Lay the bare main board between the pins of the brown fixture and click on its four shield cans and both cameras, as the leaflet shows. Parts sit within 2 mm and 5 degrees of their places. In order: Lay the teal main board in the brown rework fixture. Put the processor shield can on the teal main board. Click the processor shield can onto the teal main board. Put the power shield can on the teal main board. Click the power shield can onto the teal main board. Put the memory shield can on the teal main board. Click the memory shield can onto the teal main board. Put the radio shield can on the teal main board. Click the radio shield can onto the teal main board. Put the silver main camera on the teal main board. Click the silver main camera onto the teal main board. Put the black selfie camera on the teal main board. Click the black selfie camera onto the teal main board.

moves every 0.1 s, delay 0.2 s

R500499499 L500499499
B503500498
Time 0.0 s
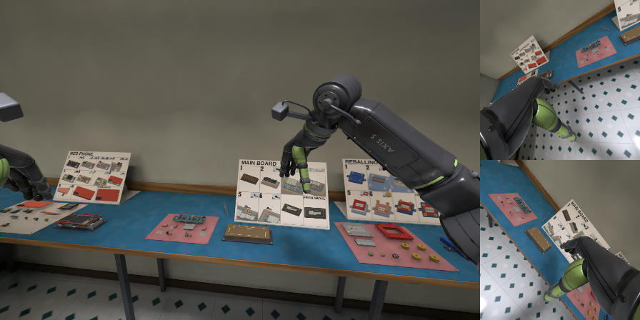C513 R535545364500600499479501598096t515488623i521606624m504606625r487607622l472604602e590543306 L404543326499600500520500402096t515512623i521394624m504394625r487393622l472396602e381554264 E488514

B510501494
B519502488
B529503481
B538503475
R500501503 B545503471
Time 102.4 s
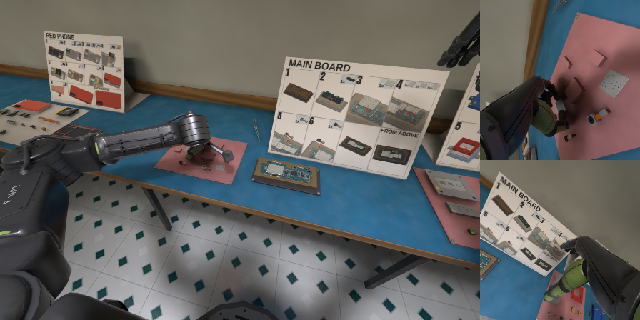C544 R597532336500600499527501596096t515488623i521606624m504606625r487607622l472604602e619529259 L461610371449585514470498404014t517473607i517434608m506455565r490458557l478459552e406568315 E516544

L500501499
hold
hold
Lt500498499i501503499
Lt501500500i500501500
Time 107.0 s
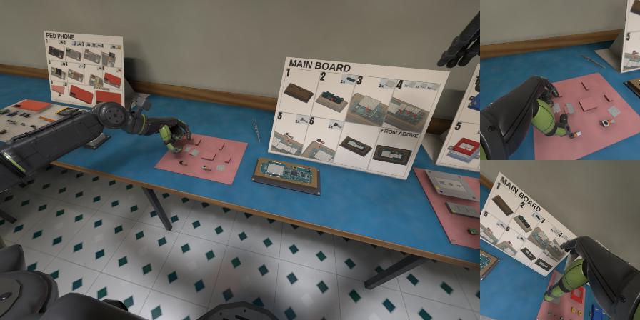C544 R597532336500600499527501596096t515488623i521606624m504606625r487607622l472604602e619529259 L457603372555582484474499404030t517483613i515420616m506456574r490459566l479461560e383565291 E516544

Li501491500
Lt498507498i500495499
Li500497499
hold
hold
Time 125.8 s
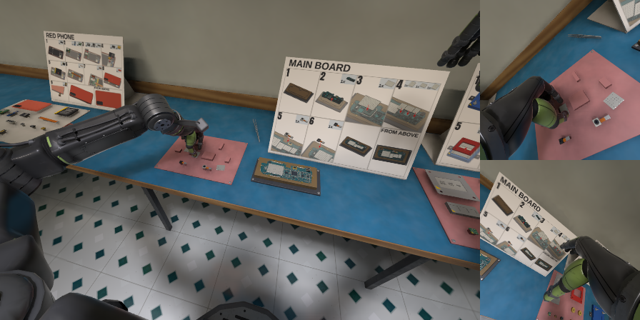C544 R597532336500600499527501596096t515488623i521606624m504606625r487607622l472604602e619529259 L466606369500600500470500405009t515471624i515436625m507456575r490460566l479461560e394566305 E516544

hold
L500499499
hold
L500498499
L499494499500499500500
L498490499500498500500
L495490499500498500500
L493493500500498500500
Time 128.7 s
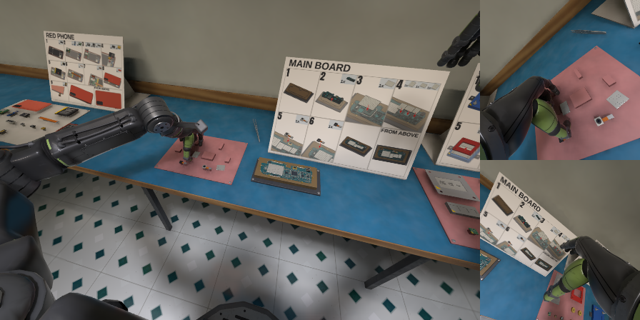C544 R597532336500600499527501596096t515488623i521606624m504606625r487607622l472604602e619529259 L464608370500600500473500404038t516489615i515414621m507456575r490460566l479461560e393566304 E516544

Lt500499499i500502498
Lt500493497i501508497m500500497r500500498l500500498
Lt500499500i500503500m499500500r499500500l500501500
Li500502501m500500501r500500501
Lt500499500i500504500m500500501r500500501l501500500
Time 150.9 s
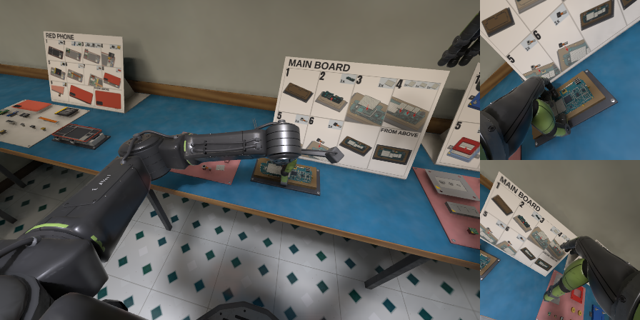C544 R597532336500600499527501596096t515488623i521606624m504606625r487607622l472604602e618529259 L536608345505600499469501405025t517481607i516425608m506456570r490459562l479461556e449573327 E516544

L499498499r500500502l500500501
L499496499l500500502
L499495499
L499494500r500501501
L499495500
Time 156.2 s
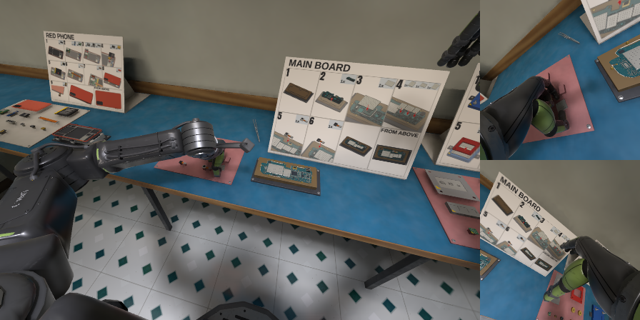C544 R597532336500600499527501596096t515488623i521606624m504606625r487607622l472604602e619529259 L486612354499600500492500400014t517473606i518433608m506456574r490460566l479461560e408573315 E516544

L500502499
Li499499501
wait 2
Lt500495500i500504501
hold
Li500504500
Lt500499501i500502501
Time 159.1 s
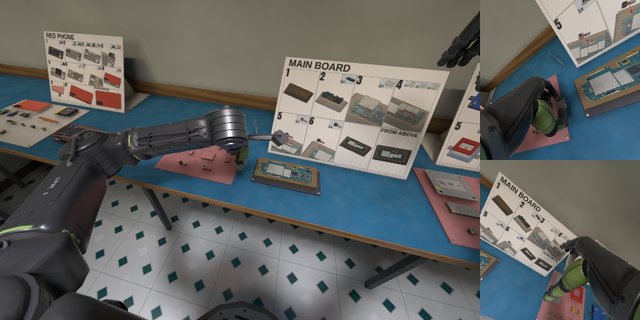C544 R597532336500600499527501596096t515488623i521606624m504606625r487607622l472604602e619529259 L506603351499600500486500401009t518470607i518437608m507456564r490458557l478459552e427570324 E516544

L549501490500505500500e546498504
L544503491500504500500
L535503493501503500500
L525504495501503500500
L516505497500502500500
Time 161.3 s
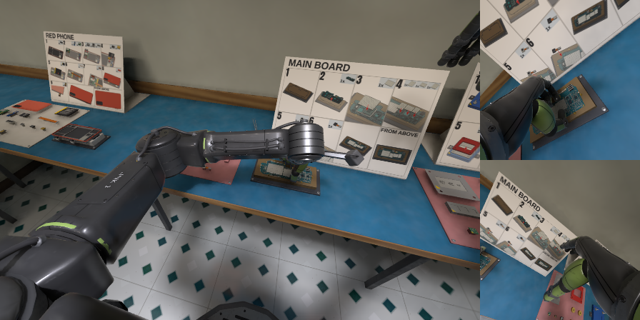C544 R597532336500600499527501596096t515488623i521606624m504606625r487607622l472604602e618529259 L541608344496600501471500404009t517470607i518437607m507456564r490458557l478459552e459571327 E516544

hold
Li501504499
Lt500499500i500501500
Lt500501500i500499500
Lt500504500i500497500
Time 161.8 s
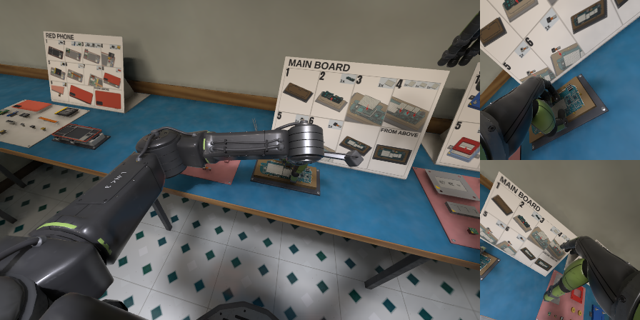C544 R597532336500600499527501596096t515488623i521606624m504606625r487607622l472604602e618529259 L541608344496600501471500404009t517470607i518437608m507456564r490458557l478459552e459571326 E516544

Lt499506501i499494500
Lt499509501i498490500m500501504r500500502l501502502
Lt500508501m500501507r501503504l501501505
Lt500505500m500501507r501503504l500501505
Lt500501498m500500505r500502504
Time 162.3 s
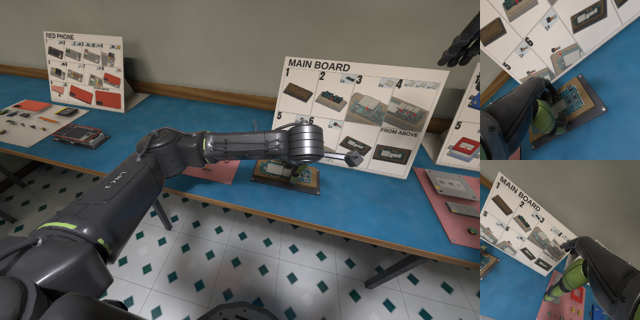C544 R597532336500600499527501596096t515488623i521606624m504606625r487607622l472604602e618529259 L541608344496600501471500404021t516478608i517429608m507456567r490458559l479460553e459571326 E516544

Lm500500503l500500502
Li500499500r500500502l501500502
Lr500500502
hold
L499497499m500500501r500499501l500500501
L499495499r500499501
L499494500
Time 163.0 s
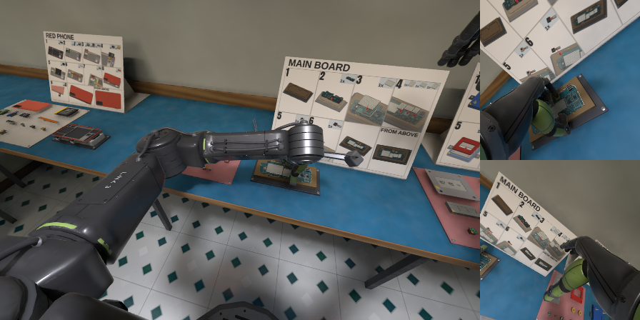C544 R597532336500600499527501596096t515488623i521606624m504606625r487607622l472604602e618529259 L541608344496600501471500404025t516481606i516425608m506457574r490461565l479461559e459571326 E516544

L499495500
hold
L499498499
hold
hold
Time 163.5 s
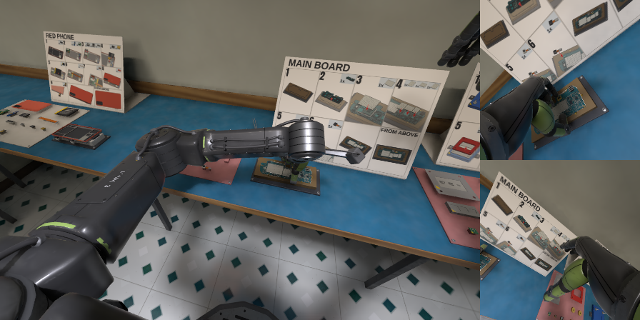C544 R597532336500600499527501596096t515488623i521606624m504606625r487607622l472604602e618529259 L541606344496600501471500404025t516481606i516425608m506457574r490460566l479461560e459570327 E516544

hold
L497499493500500499500
L495499487500500498500
L494501486499499497500
L495503487
L496503492
L498503497
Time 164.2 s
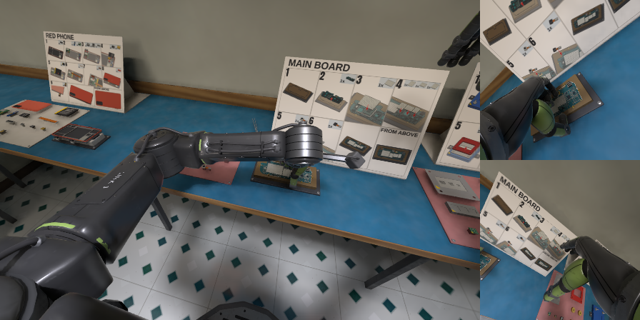C544 R597532335500600499527501596096t515488623i521606624m504606625r487607622l472604602e618529259 L540606340499600500472500404025t516481606i516425608m506457574r490460566l479461560e457572327 E516544

L499504499
L499504499
L499505499
L499506499500500500500
Li500500501
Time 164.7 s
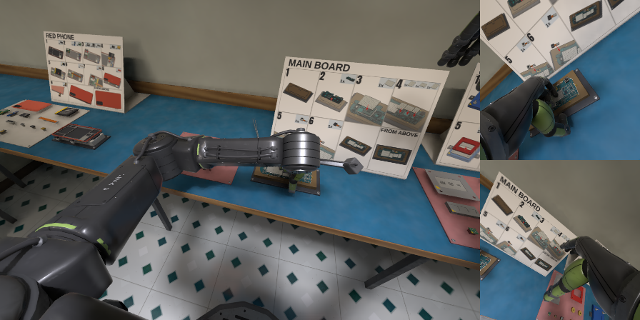C544 R597532336500600499527501596096t515488623i521606624m504606625r487607622l472604602e618529259 L539608338500600500472500404025t516481606i516425607m506457574r490460566l479461560e457573326 E516544

hold
Li500499502
hold
Lt500496500i500503502
L499501498e499496501
L499498498i500504502
L499496498t501497500
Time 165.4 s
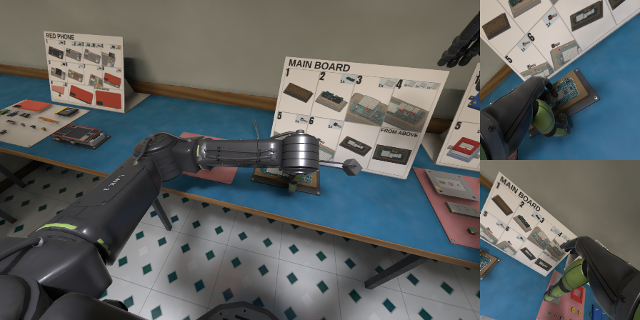C544 R597532336500600499527501596096t515488623i521606624m504606625r487607622l472604602e618529259 L539608338501600502473502404023t516480606i517426606m506457574r490460566l479461560e457574326 E516544

L498493499t500501500i500501500
L494490502t501494498i501507497m500500498r500500498l500500498
L487489505t501488496i502512495m500500497r500500497l501500497
L478490509t500499501i500500501m500499500r500500501l500500501
L470492513m500500502l500500502
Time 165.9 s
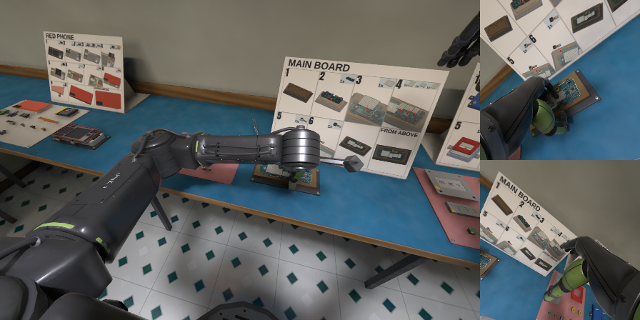C544 R597532336500600499527501596096t515488623i521606624m504606625r487607622l472604602e618529259 L538606338500600500472500404016t517475606i517431607m506457574r490460565l479461559e456571327 E516544

L461493517
L454494520
L451495521e450496493
L451497521e452495490
L451497521e452497486
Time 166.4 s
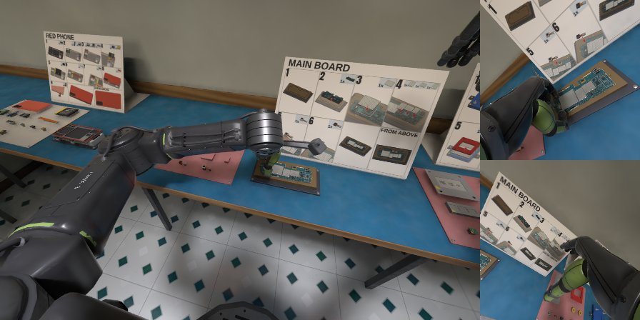C544 R597532336500600499527501596096t515488623i521606624m504606625r487607622l472604602e618529259 L520602347500600501472500404015t517474607i517431608m507457574r490460566l479461560e438570326 E516544

L451499521e454498483
L451499521500501500500e457496481
L451500521e462496480
L451501522e465496479
L452502522
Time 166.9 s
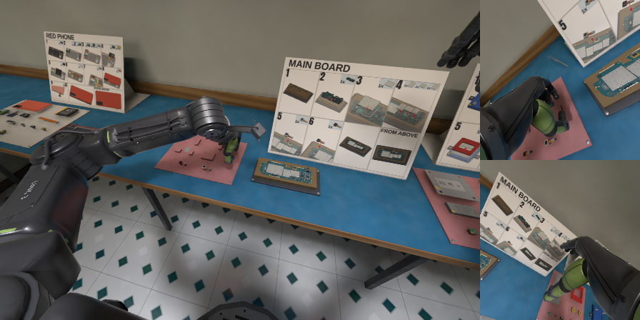C544 R597532336500600499527501596096t515488623i521606624m504606625r487607622l472604602e619529259 L494602359500600500472500404015t517474607i517431608m507457574r490460566l479461560e412568318 E516544

L451503521
L453504520
L460505518
L467507514
L476508510
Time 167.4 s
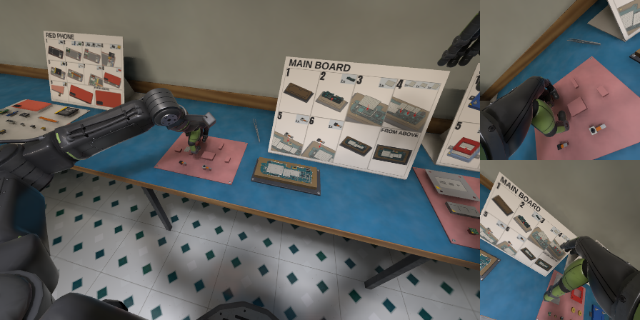C544 R597531336500600499527501596096t515488623i521606624m504606625r487607622l472604602e619529259 L467603371500600500471500404015t517474607i517431608m507457574r490460566l479461560e396566307 E516544

L485507506
L493505503
hold
hold
hold
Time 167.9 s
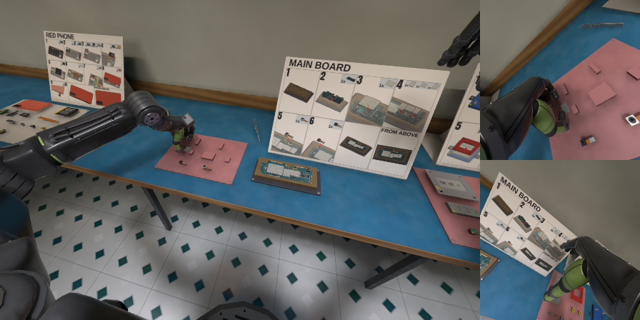C544 R597532336500600499527501596096t515488623i521606624m504606625r487607622l472604602e619529259 L456608377500600500471500404015t517474607i517431608m507457574r490460566l479461560e391566302 E516544

hold
hold
L501499498
L502499498
L501499499
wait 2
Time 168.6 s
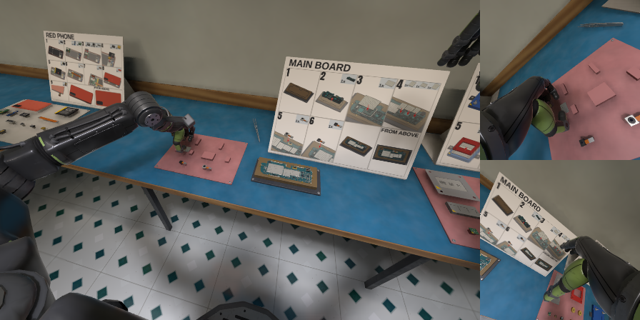C544 R597532336500600499527501596096t515488623i521606624m504606625r487607622l472604602e619529259 L456608376500600500472500404015t517474607i517431608m507457574r490460566l479461560e391566302 E516544

L500502498
L499506498
L499509498
L500508498
L500505499
L500503499
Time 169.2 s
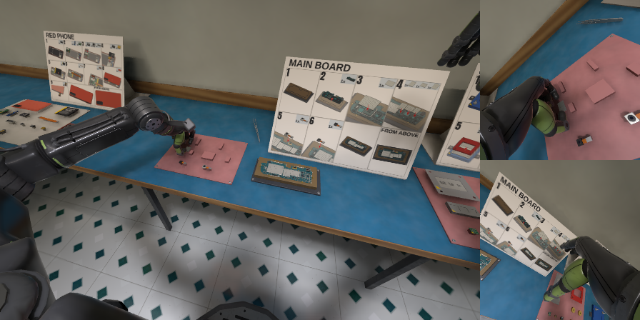C544 R597532336500600499527501596096t515488623i521606624m504606625r487607622l472604602e619529259 L456611376500600500472500404015t517474607i517431608m507457574r490460566l479461560e391567302 E516544

L500502499
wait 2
Lt501495500i501505500
hold
Li500505500
Lt500499500
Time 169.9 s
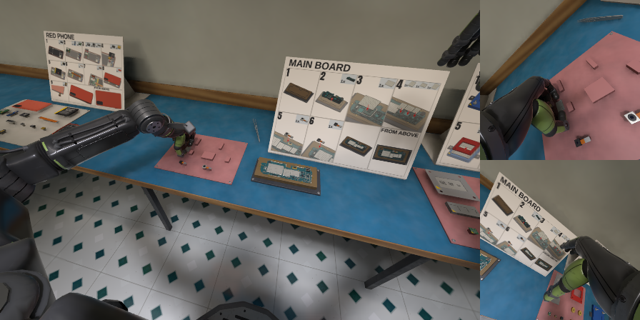C544 R597532336500600499527501596096t515488623i521606624m504606625r487607622l472604602e619529259 L456612376500600500472500404014t517473606i517433607m507457574r490460566l479461560e391568301 E516544

L500499499t500501499i500502499m500500499r500500499l500500499
L500496499t500499498i501503498m500500497r500500497l501500497
L500493499
L500490499t500496499i500504499m500500497r500500497l501500497
L501490499i500504499m500500497r500500497
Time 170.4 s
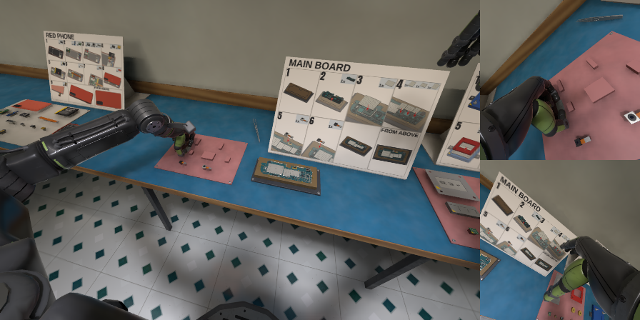C544 R597532336500600499527501596096t515488623i521606624m504606625r487607622l472604602e619529259 L456612376500600500471500404010t517472606i518436607m507457573r490460565l479461559e391567301 E516544

L501490499m500500497r500500497l500500498
L500491499m500500497r500500497l500500498e500494501
L500494499
L500497499m500500497r500499498l500499498
hold
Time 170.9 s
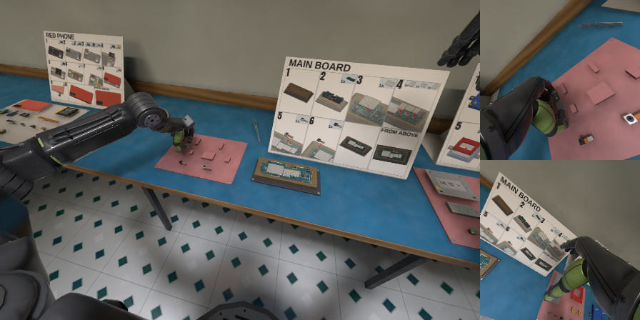C544 R597532336500600499527501596096t515488623i521606624m504606625r487607622l472604602e619529259 L456608376500600500471500404010t517471607i518436608m507457568r490460560l479461555e391566302 E516544

hold
L506495497m500499499r499499499l500499499
L513492495
L521491492
L528493489
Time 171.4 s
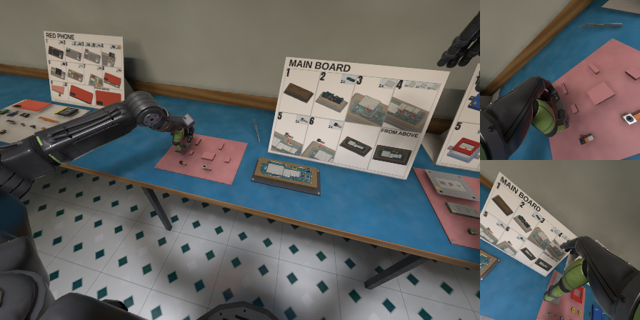C544 R597532336500600499527501596096t515488623i521606624m504606625r487607622l472604602e619529259 L457607375500600500472500404010t517471607i518436608m507456565r490459558l479459553e391565302 E516544

L538493486
L544494484
L547496483
L547497483e531502522
L547497483e532501521
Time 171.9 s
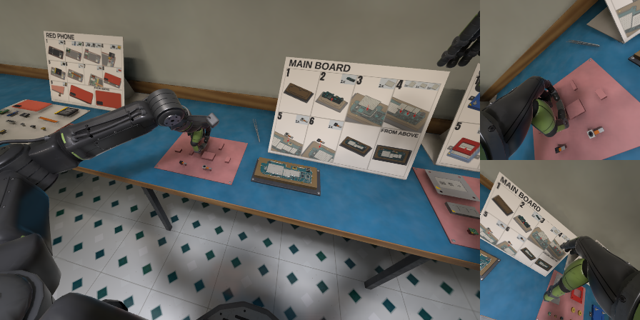C544 R597532336500600499527501596096t515488623i521606624m504606625r487607622l472604602e619529259 L474603369500600500472500404010t517471607i518436608m507456565r490458557l478459552e400567310 E516544

L547497482
L547498482
L546498483500501501500
L546499483
L546500483e543500512
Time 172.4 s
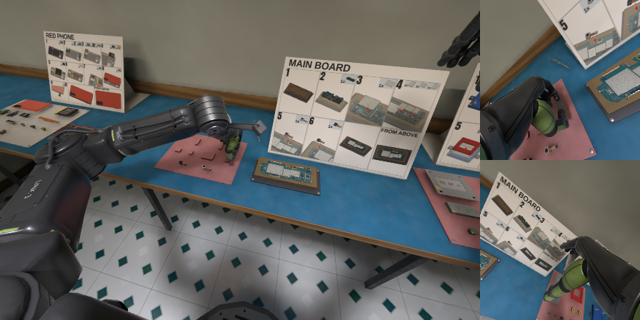C544 R597532336500600499527501596096t515488623i521606624m504606625r487607622l472604602e618529259 L500602360500600500472500404010t517471607i518436608m507456565r490458557l478459552e418569321 E516544

L546500483e544500509
L546500483e546499507
L546501483
L545502483
L539502485
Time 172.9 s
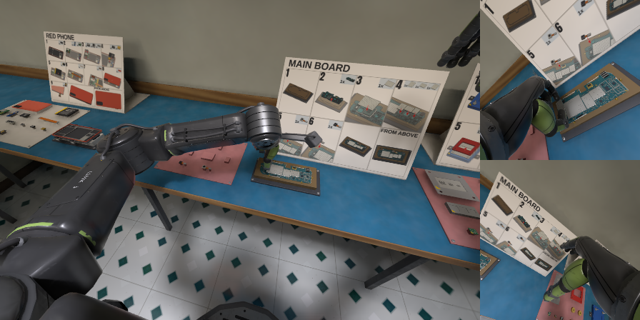C544 R597532336500600499527501596096t515488623i521606624m504606625r487607622l472604602e618529259 L526603351499600500471500404010t517471607i518436608m507456565r490458557l478459552e443569327 E516544

L531503488
L522504491
L514504494
L507503497
hold
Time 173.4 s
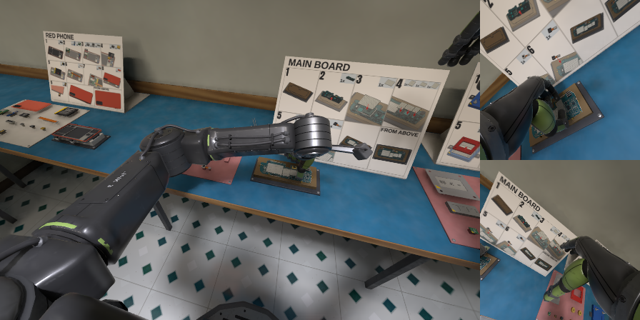C544 R597531336500600499527501596096t515488623i521606624m504606625r487607622l472604602e618529259 L546604344498600500471500404010t517471607i518436608m507456565r490458557l478459552e463570326 E516544

hold
hold
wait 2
L498499500
hold
hold
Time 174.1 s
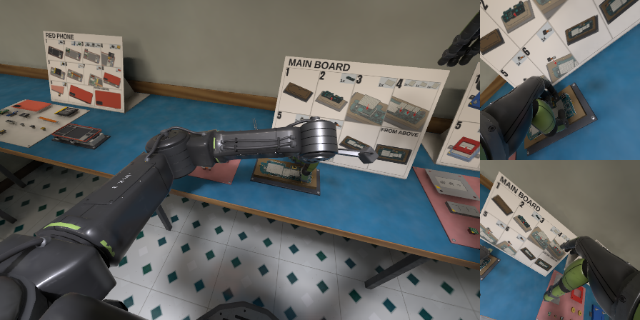C544 R597531336500600499527501596096t515488623i521606624m504606625r487607622l472604602e618529259 L548605343499600500471500404010t517471607i518436608m507456565r490458557l478459552e465570326 E516544

hold
L498502499500500501500
L497505498
L498504499
L499502500
L499501499
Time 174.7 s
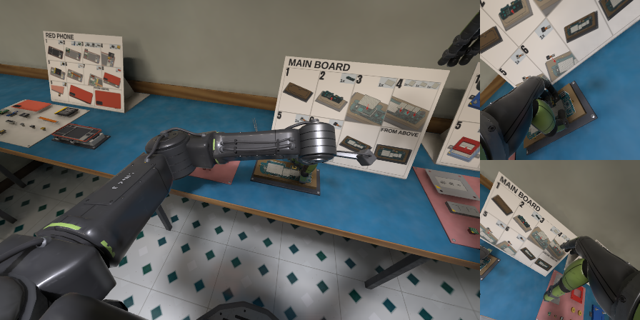C544 R597531336500600499527501596096t515488623i521606624m504606625r487607622l472604602e618529259 L547607343498600500471500404010t517471607i518436608m507456565r490458557l478459552e464571326 E516544

L499501499
hold
hold
Lt500498499r500499500
Lt500499500i500501500r500499500
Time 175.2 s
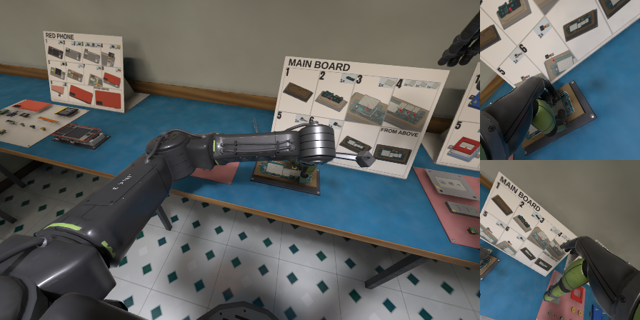C544 R597531336500600499527501596096t515488623i521606624m504606625r487607622l472604602e618529259 L547608343498600500471500404010t518471607i518436608m507456565r490458557l478459552e464572326 E516544

Lt500501500i500499500r500501500
Lt500504501i500497500r500501500
Lt499506500i499494500
Lt499509500i499491500m500501504r500500503l500501503
Lt499509500m500500506r500500504
Lt499508501m500500506
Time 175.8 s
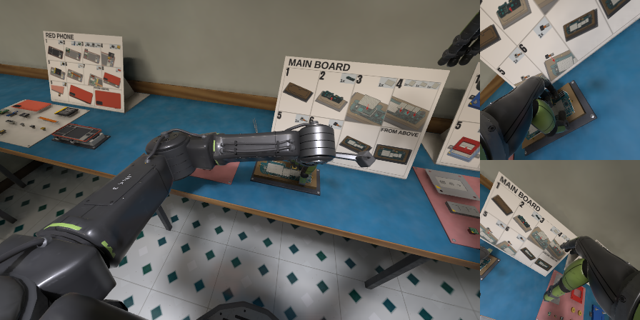C544 R597531336500600499527501596096t515488623i521606624m504606625r487607622l472604602e618529259 L547608343498600500471500404017t517475606i517431608m507456565r490459558l478459552e464572326 E516544

Lt499505500m500500505r500500502l500500502
Lt499505500r500500502
Lm500500502r500500502l500500502
L498498498t500505500r500500502
L498496498r500500502l501500502e499495501
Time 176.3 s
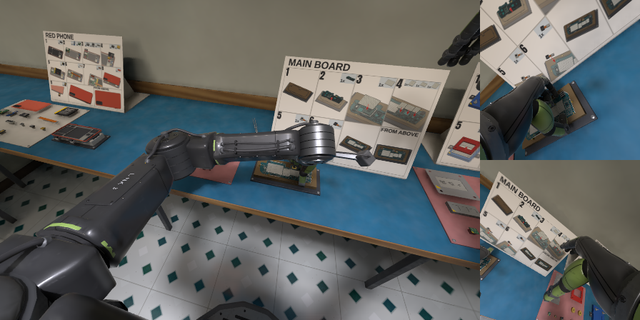C544 R597531336500600499527501596096t515488623i521606624m504606625r487607622l472604602e618529259 L547608343498600500471500404024t516480606i517426607m507457573r490459563l478460556e464571325 E516544

L499495499r500500502
L500495500t501498499
Lt501497499r500501501l500501501
L499497499
hold
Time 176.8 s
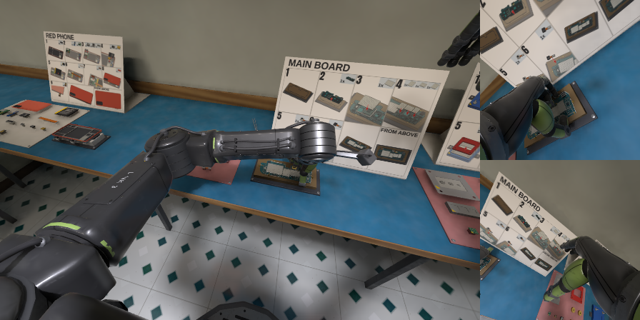C544 R597532336500600499527501596096t515488623i521606624m504606625r487607622l472604602e618529259 L547606343498600500471500404027t517483606i517426608m507456574r490459565l479460559e464570326 E516544

Lt500499500
L499499500
Lt499500500
L498499499
L496499493
L495500488500499499500
L494501486500499498500
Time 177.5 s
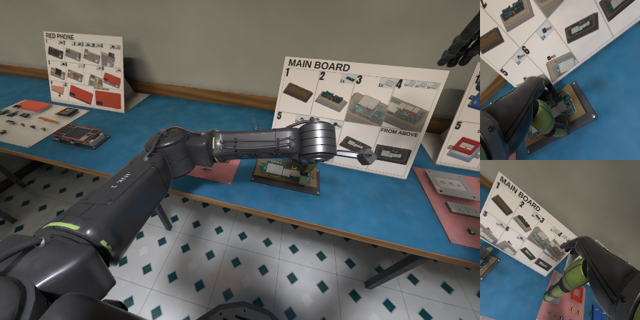C544 R597532336500600499527501596096t515488623i521606624m504606625r487607622l472604602e618529259 L547606342498600500471500404025t516481606i517426608m507456574r490460566l478461559e464570326 E516544

L494502487500499499500
L496503492
L498503497
L499503500
L499504500
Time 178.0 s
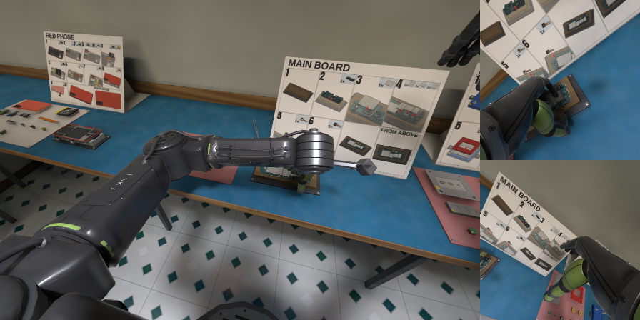C544 R597532336500600499527501596096t515488623i521606624m504606625r487607622l472604602e618529259 L545608337500600501472500404025t516481606i517426607m507456574r490460566l478461559e462572326 E516544

L499505499
L499505499
L499505499499500500500i499499502
Li499498502
Li499498503
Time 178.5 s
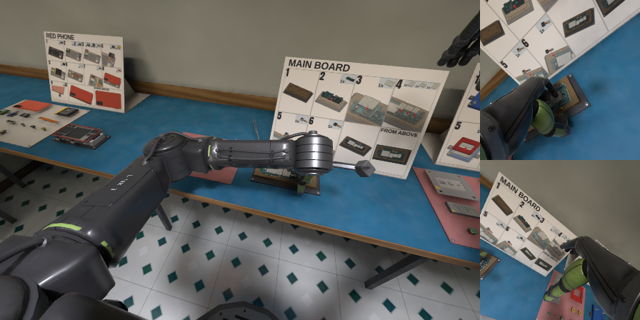C544 R597532336500600499527501596096t515488623i521606624m504606625r487607622l472604602e618529259 L545608337500600501472501404025t516481606i517427606m507456574r490460566l478461559e462573326 E516544

Li499497503
Lt501495500i500504503
L499502498t501493501i500500502
L499499498t500493499i501506499m500500499r500500498l501500499
L498496498t500488496i502513495m500500497r500500497l501500497
L498493498t501483493i503519492r500500497
L494490500t502485494i503515494m500500497r500500497l501499497
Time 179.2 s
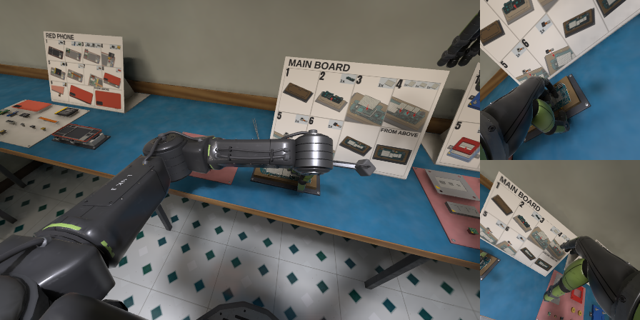C544 R597532336500600499527501596096t515488623i521606624m504606625r487607622l472604602e618529259 L545608337500600500472500404015t517474606i517431606m507456573r490460565l479461559e462573326 E516544

L488489502t500507504i498495506m500500503r500500503l500500503
L479489504t500512506i498491508
L471491505t500509505i498491506m500500502r500500502l500500502e472494504
L462493508t500502501m500500501r500500501l500500501
L456494509i500499500
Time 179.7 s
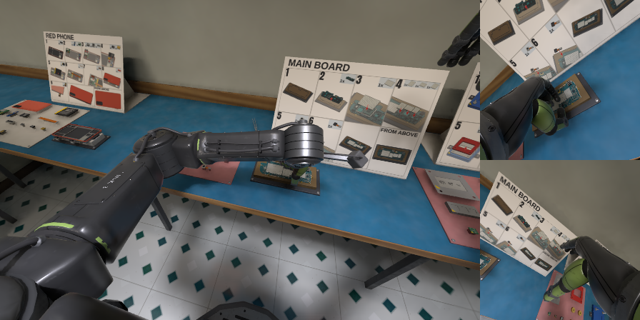C544 R597532336500600499527501596096t515488623i521606624m504606625r487607622l472604602e618529259 L538603338500600500472500404008t518470606i518438607m507456574r490460566l479461559e458571327 E516544

L453495510500499500500
L453497509
L453498509
L452498510e451496487
L453500510e453494484
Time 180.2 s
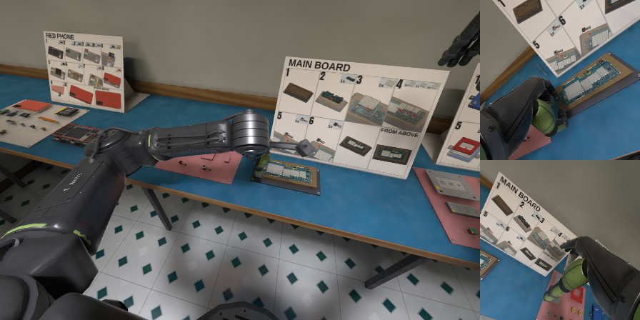C544 R597532336500600499527501596096t515488623i521606624m504606625r487607622l472604602e618529259 L514601344500600501473501404009t518470606i518436608m507457574r490460566l479461560e434570326 E516544

L453501510
L453502509
L454503509
L460505508
L468506507500499500500
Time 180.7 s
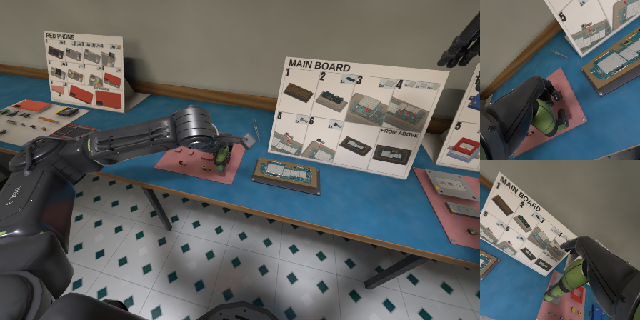C544 R597532336500600499527501596096t515488623i521606624m504606625r487607622l472604602e619529259 L488602350500600500473500404009t518470606i518436608m507457574r490460566l479461560e408569316 E516544

L477506504
L485507502
L493504501
L498502500
hold
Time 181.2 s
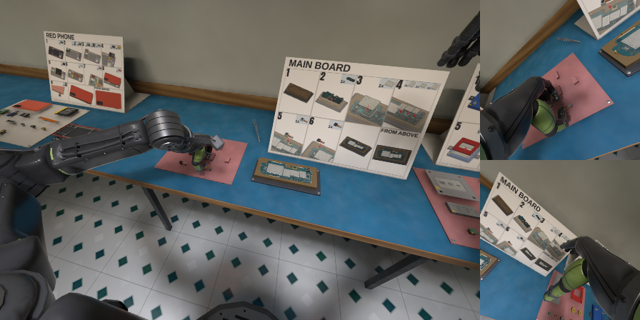C544 R597532336500600499527501596096t515488623i521606624m504606625r487607622l472604602e619529259 L474606353500600500474500404009t518470606i518436608m507457574r490460566l479461560e395568305 E516544

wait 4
L501498499
hold
hold
hold
L499504500500502500500
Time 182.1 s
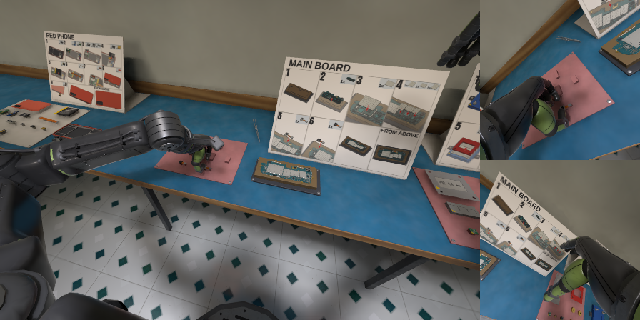C544 R597532336500600499527501596096t515488623i521606624m504606625r487607622l472604602e619529259 L475606353500600500474500403009t518470606i518436608m507457574r490460566l479461560e395568305 E516544

L498509500500503500500
L499508500
L500503499
L500501499
L500501499
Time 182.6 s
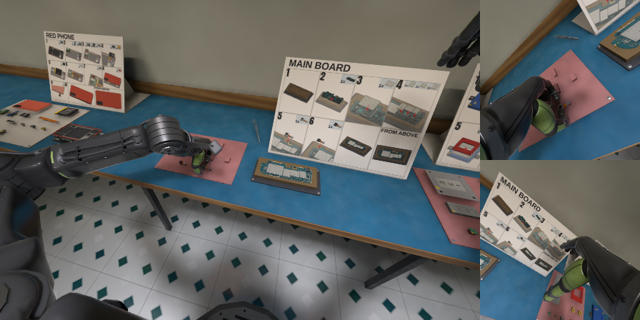C544 R597532336500600499527501596096t515488623i521606624m504606625r487607622l472604602e619529259 L474610353500600500471500404009t518470606i518436608m507457574r490460566l479461560e394569304 E516544

hold
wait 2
Lt500495500i500505500
hold
Li501505500
Li501505500
